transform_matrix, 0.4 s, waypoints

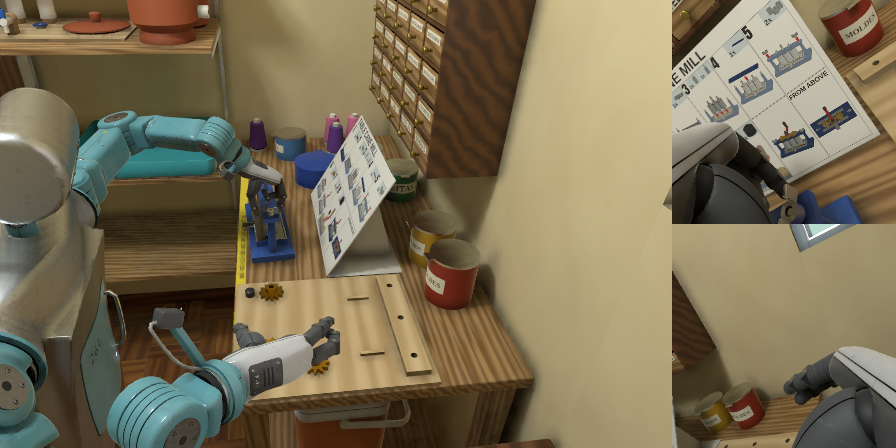R 443 -197 1148, 17 90 -40, 98 -18 2, 96, tips 15 -12 123, 21 106 124, 4 106 125. L 475 375 993, 0 0 -100, -98 -21 0, 22, tips 15 -21 124, 15 -73 126, 6 -43 74. Base. Camera 393 -677 1616, 20 82 -54, 98 -22 3
right matrix: 0.051 0.984 0.170 0.443 0.397 -0.176 0.901 -0.197 0.916 0.022 -0.400 1.148; gripper: 0.096; thumb: 0.015 -0.012 0.123; index: 0.021 0.106 0.124; middle: 0.004 0.106 0.125
left matrix: 0.209 -0.978 0.002 0.475 -0.978 -0.209 -0.001 0.375 0.001 -0.002 -1.000 0.993; gripper: 0.022; thumb: 0.015 -0.021 0.124; index: 0.015 -0.073 0.126; middle: 0.006 -0.043 0.074
base: 0.000 0.000 0.000

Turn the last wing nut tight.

right matrix: 0.052 0.984 0.170 0.443 0.397 -0.177 0.901 -0.198 0.916 0.021 -0.400 1.148
left matrix: 0.235 -0.972 -0.003 0.454 -0.972 -0.235 -0.002 0.355 0.001 0.003 -1.000 0.994; gripper: 0.021; thumb: 0.016 -0.022 0.124; index: 0.015 -0.072 0.126; middle: 0.006 -0.044 0.073
